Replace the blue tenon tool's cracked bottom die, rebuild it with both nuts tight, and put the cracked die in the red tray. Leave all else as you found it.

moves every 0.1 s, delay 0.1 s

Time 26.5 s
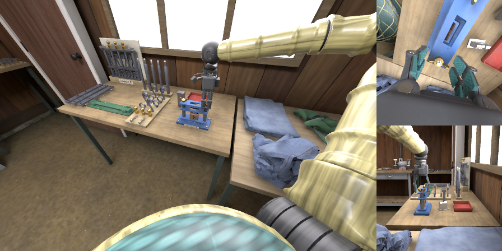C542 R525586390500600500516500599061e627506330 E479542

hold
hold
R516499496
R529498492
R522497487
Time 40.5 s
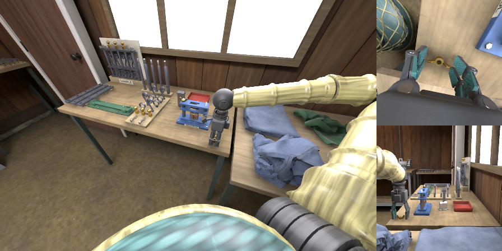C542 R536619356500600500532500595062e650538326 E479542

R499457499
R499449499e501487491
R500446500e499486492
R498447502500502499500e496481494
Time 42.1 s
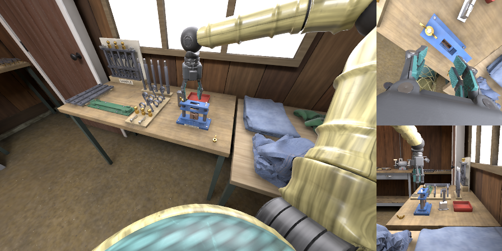C542 R503574390501600499600499502062e609494334 E479542

R475500525501526501500e465488508
R483504517501518500500e475494507
R492508509501510500500
R498509503
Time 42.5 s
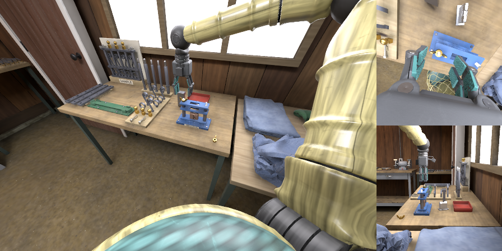C542 R494574400501600500595499468062e594489338 E479542

R500505500
hold
hold
R500508499
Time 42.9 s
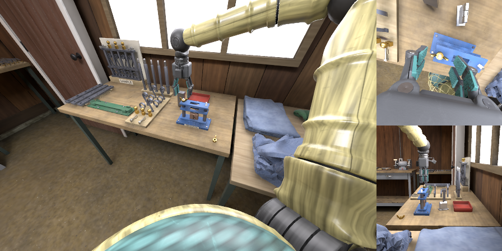C542 R494576400501600500594500467062e593489339 E479542

R500516500
R500519500
R500517500
R500513499500499500500e502507505
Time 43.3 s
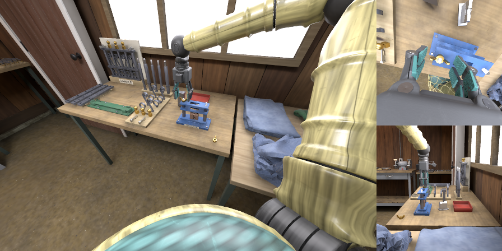C542 R494583400501600500594499467062e592490340 E479542

R500508500500499500460
R500504500500500500460
R500500499500500500460
R499499499500500500463
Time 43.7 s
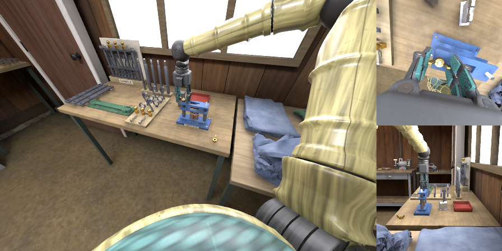C542 R494586400501600500595499468031e592492342 E479542

hold
hold
R499500499500498500500
R499500499500489501500
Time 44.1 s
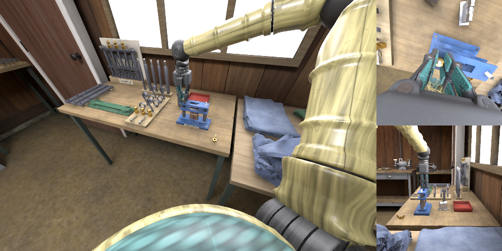C542 R494586400501600500595499468015e592492342 E479542

R499500499500478501500
R499500500500472500500e508513508
R499500500500469500500
R499500500499464500500e509516509
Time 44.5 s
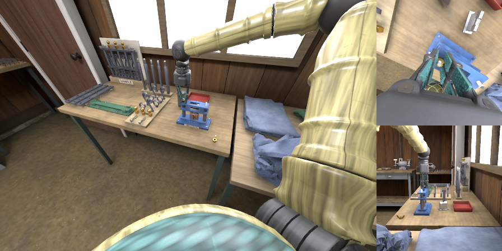C542 R494586400500600500600500498016e594495343 E479542

R499500499499458500500
R499500499499455500500e510519509
R499500499500455501500
R499500499500456501500e509518509
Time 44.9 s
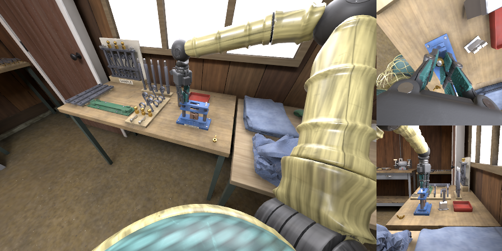C542 R494585400501600500582499557016e598501347 E479542

R499500500500456500500
R499500500499455500500e506517508
R499500500499458500540
R499500500500474500540
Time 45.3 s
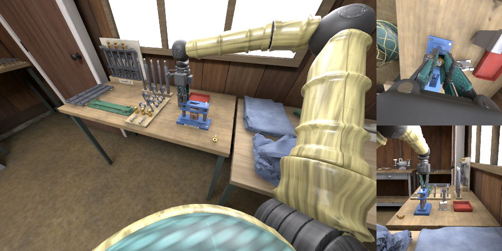C542 R494586400501600500531500595015e601508350 E479542

R499500499500491500540
R499500499500499500528
hold
hold
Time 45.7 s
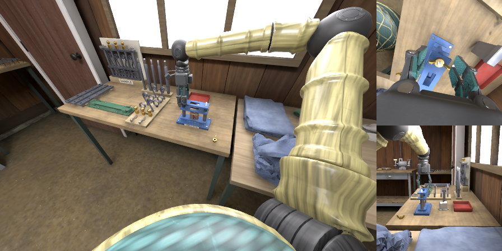C542 R494586400501600500516500599062e602510351 E479542

hold
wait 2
R484499503
R471498508e473498512
R477498512
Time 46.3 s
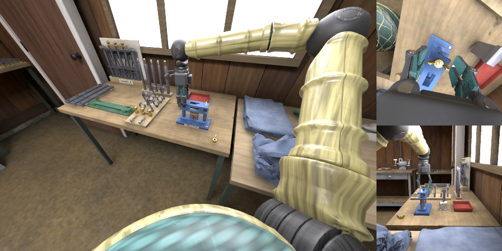C542 R491585401500600500516500599062e599509352 E479542

R497499514
R519499507500500501500
R532500497
R537499494
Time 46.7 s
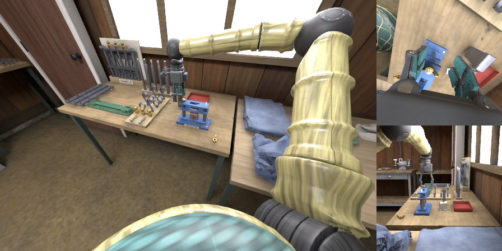C542 R489585405500600500516500599062e596510354 E479542

R537499497e534510488
R529500506
R518500515
R505499521
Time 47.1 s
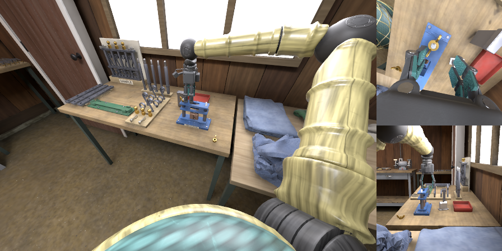C542 R504585405500600500516500599062e609514349 E479542

R494499522
R479500517e476498512
R467500511e469497514
R461500506e466495513
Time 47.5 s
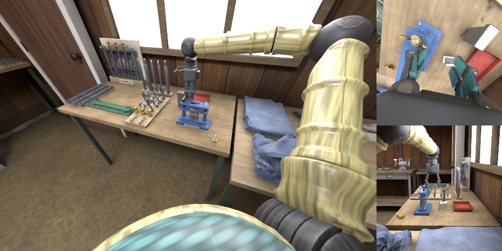C542 R502585413500600499515501599062e604514352 E479542

R462499502e467494511
R471499493e479495506
R482500483
R495501478
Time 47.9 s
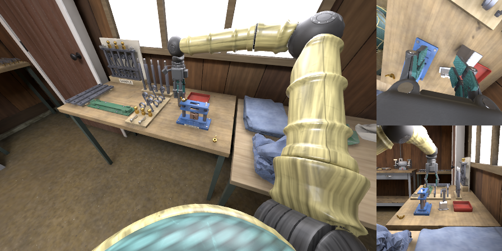C542 R487585414501600500515500599062e591511357 E479542

R505501477
R520499481
R532498487e534505488
R538499493e537509488
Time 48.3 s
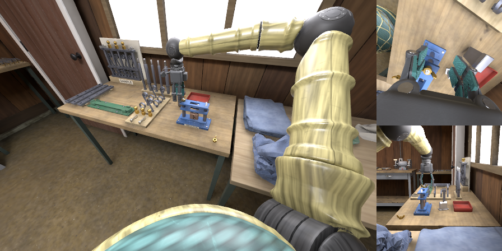C542 R489585405500600500516500599062e596509354 E479542

R537500498e533509488
R528500507e521507492
R518499515e509506498
R505499521
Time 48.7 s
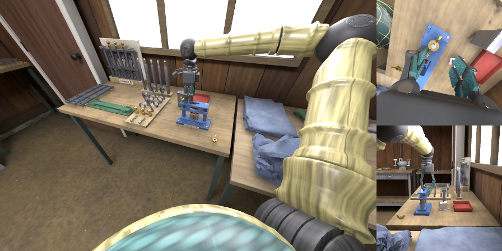C542 R504585405500600500516500599062e609513349 E479542

R494500523
R479500518
R467500511
R461499506e466496514
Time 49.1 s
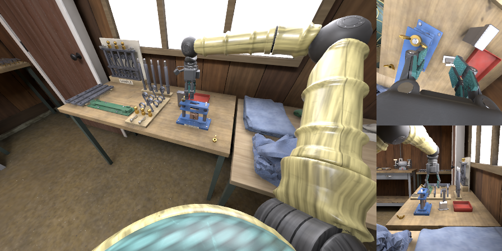C542 R502585413500600499515501599062e604513352 E479542

R462500502
R472500493
R482499484
R494499478
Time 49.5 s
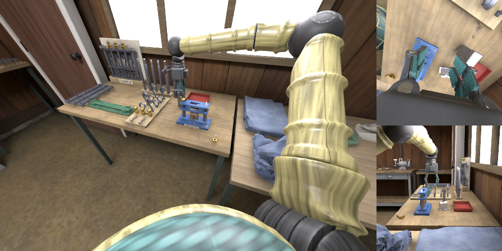C542 R487585414501600500516500599062e591511356 E479542

R505500477e514499494
R520499481e526503491
R532499488e533505488
R538499493e535507487
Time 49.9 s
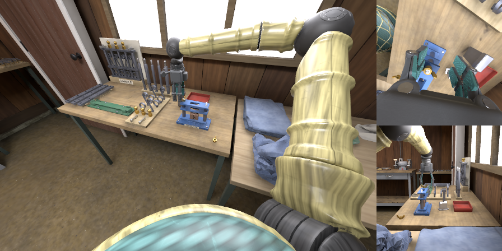C542 R489585405500600500516500599062e596510354 E479542

R538499498e533508487
R529500507e522508492
R517500515
R504500521
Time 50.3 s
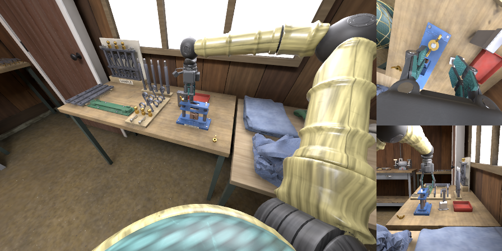C542 R504584405500600500516500599062e609513349 E479542

R494500522
R480500518
R467500512e469496514
R461499507e466496514
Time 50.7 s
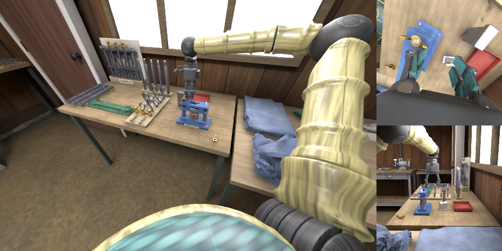C542 R502584413500600499515501599062e604513352 E479542

R462500502e468495511
R471499492e479495506
R482499483
R494500478
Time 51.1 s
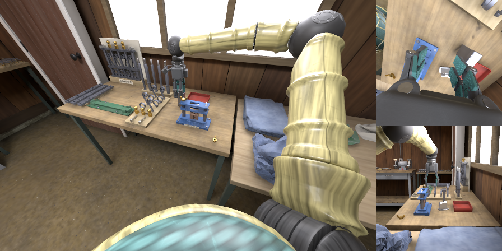C542 R487584414501600500515500599062e591511356 E479542

R505500477
R520499482
R532499488e533505488
R538499493e537509488
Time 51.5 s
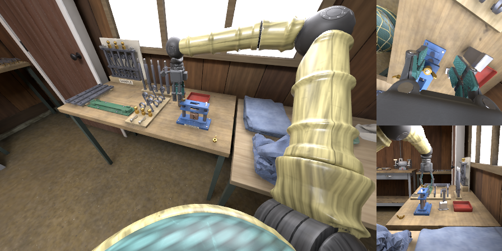C542 R489584405500600500516500599062e596509353 E479542

R538499498e534510488
R529500506
R517500515
R504500521
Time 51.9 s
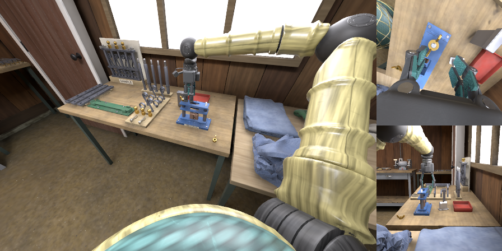C542 R504584405500600500516500599062e609513349 E479542

R494500523
R480499518
R467499512e469497514
R460499506e466497514
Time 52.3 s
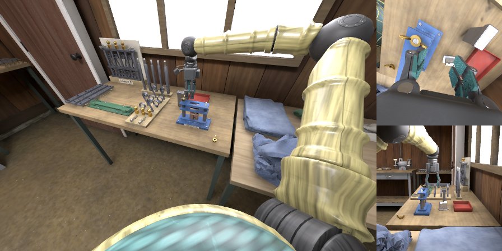C542 R502584413500600499515501599062e604512351 E479542

R462500502e468495511
R471499493e479494506
R483499483
R497500477
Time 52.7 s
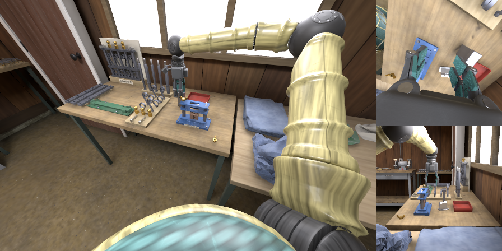C542 R487584414501600500515500599062e591511356 E479542

R506500475
R507499477
R505499481
R512500487e517504494
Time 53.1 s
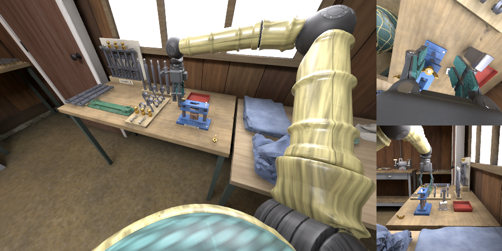C542 R487584404500600500516500599062e595508354 E479542

R521499492
R517499496
R506499498
hold
